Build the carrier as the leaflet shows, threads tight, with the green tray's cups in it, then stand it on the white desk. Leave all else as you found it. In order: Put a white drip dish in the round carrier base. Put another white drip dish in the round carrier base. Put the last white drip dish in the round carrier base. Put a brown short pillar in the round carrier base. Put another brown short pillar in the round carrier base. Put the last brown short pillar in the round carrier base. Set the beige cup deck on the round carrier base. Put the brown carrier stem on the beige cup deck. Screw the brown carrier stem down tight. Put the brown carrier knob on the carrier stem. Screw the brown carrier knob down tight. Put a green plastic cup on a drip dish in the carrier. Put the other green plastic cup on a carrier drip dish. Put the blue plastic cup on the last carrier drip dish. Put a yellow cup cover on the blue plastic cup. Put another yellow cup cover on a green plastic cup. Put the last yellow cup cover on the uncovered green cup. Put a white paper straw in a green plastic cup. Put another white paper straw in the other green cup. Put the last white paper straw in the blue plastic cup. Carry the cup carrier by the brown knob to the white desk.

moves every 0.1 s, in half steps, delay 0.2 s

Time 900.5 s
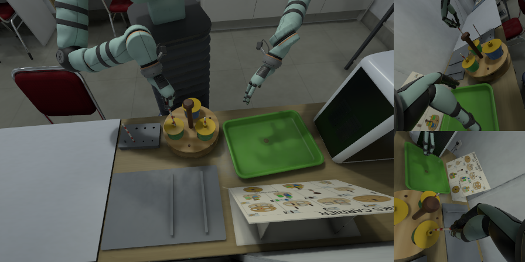C558 R472626351484599501567511427000t513535604i520542606m505542606e393601383 L550641374500600500565500576080t513510603i517412605m503410606e593578456

hold
hold
hold
hold
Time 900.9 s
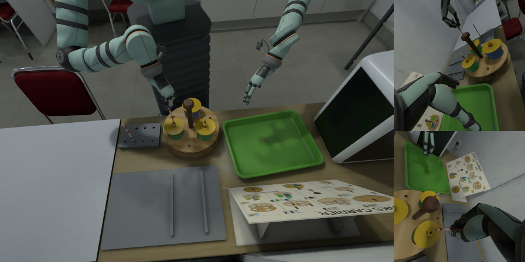C558 R472626351484599501567511427000t513535604i520542606m505542606e394601383 L550641374500600500565500576080t513510603i517412605m503410606e593578456

hold
hold
hold
hold
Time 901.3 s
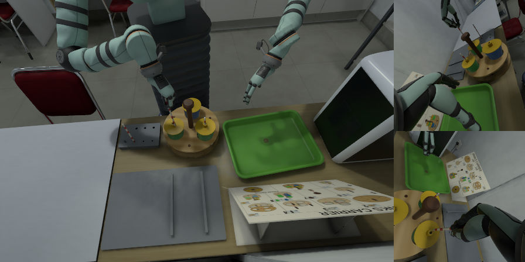C558 R472626351484599501567511427000t513535604i520542606m505542606e393601383 L550641374500600500565500576080t513510603i517412605m503410606e593578456

hold
hold
hold
hold
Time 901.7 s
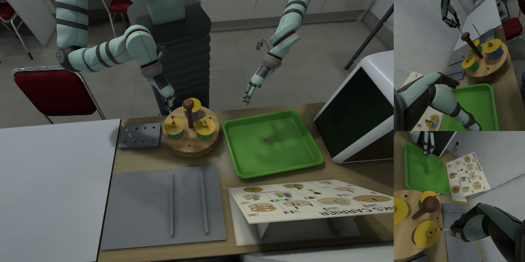C558 R472626351484599501567511427000t513535604i520542606m505542606e393601383 L550641374500600500565500576080t513510603i517412605m503410606e593578456

hold
hold
hold
hold
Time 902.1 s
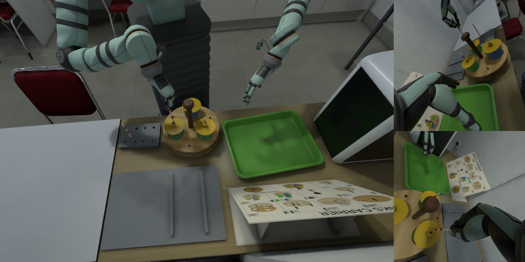C558 R472626351484599501567511427000t513535604i520542606m505542606e393601383 L550641374500600500565500576080t513510603i517412605m503410606e593578456

hold
hold
hold
R493502509
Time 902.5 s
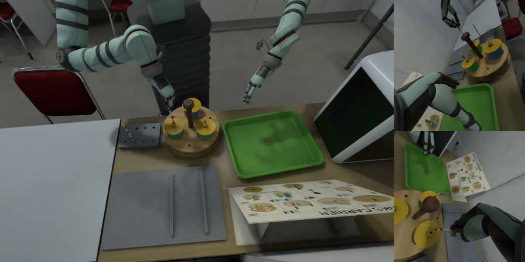C558 R472626351484599501567511427000t513535604i520542606m505542606e393601383 L550641374500600500565500576080t513510603i517412605m503410606e593578456

R486508514
R489510508
R495512503
R498508502
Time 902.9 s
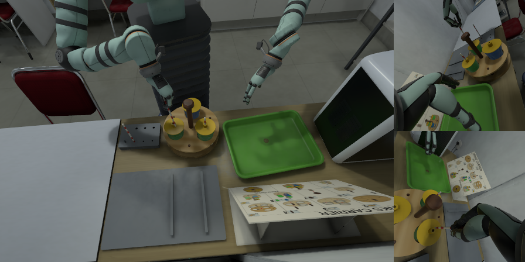C558 R470628352484599500567511427000t513535604i520542606m505542606e391602385 L550641374500600500565500576080t513510603i517412605m503410606e593578456

hold
hold
hold
hold
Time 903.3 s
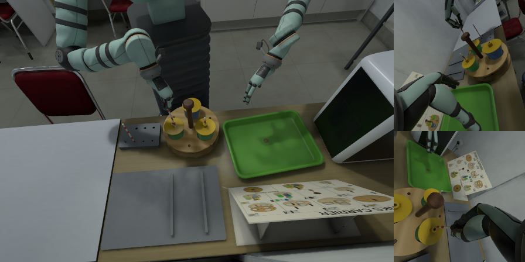C558 R470629352484599501567511427000t513535604i520542606m505542606e391602385 L550641374500600500565500576080t513510603i517412605m503410606e593578456

hold
hold
hold
hold
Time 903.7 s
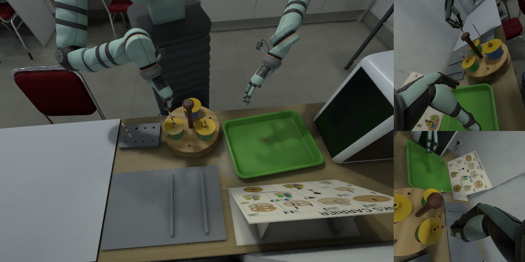C558 R470629352484599501567511427000t513535604i520542606m505542606e391602385 L550641374500600500565500576080t513510603i517412605m503410606e593578456

hold
hold
hold
hold
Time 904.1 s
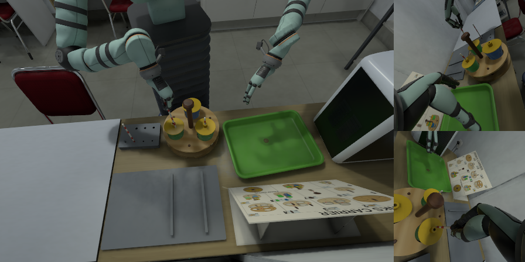C558 R470629352484599501567511427000t513535604i520542606m505542606e391602385 L550641374500600500565500576080t513510603i517412605m503410606e593578456

hold
hold
hold
hold
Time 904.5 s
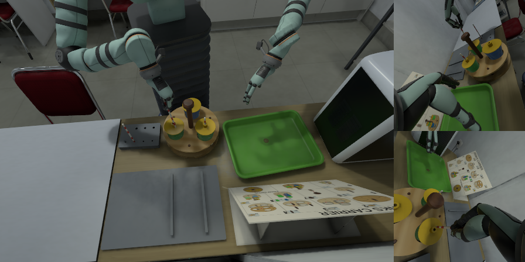C558 R470629352484599501567511427000t513535604i520542606m505542606e391602385 L550641374500600500565500576080t513510603i517412605m503410606e593578456

hold
hold
hold
hold
